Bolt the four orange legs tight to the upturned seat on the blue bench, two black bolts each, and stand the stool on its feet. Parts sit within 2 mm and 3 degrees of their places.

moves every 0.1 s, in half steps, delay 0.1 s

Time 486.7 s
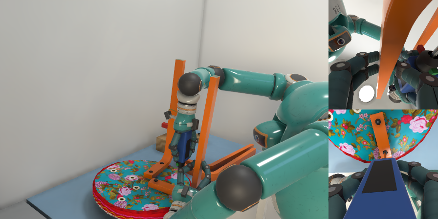C517 R520608480498600497562504578036t500475645i512527646m488529646e550556549 L535612473536449578409499542013t500518645i512488645m488488645e543582392

R500522504499498497500
R500516504499494497500
R500504504499492497500
R498492504498494499500
R491480505
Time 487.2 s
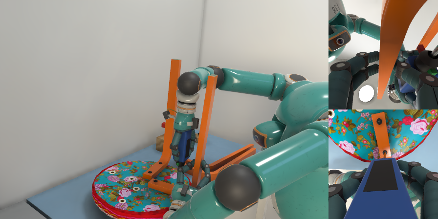C517 R520608480499600497555503583036t500475645i512527646m488529646e549556550 L534612474536448578409499542013t500518645i512488646m488488645e543582392

R481466509500504500500
R459470520501510498500
R442484530501514498500
R433494535501514498500
R437500532501514498500
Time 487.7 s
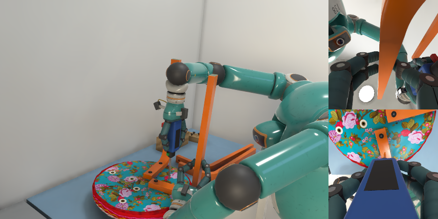C517 R509602486499600497561503579036t500475645i512528646m488528647e550552549 L535612474536449578409499542013t500518645i512488646m488488645e543582392

R453510524501510498500
R472516514502506501500
R489518506
R497514503
hold
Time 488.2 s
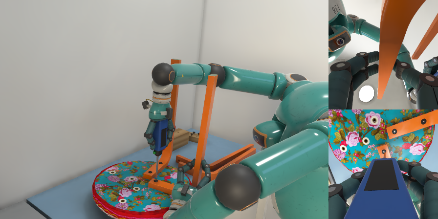C517 R500604490499600498566502575036t500475645i512528646m488528647e550553546 L534611474536449578409499542013t500518645i512488646m488488645e543582392

hold
Lt500473487m500523488
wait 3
R500502500
hold
R500502500
hold
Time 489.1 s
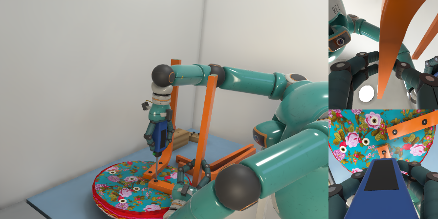C517 R500605490499600498566502575036t500475645i512528646m488528647e550554547 L535612474536449578409499542013t500518645i512488646m488488645e543582392

hold
hold
R503500499498502499500
R503500497497504501500
R503502499499504502500
R503506499499504502500
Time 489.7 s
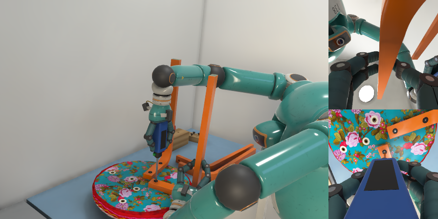C517 R500606490499600497567503574036t500475645i512528646m488528647e550554547 L534612474536449578409499542013t500518645i512488646m488488645e543582392

R500510500
R500510500
R500510500
R500508500
hold
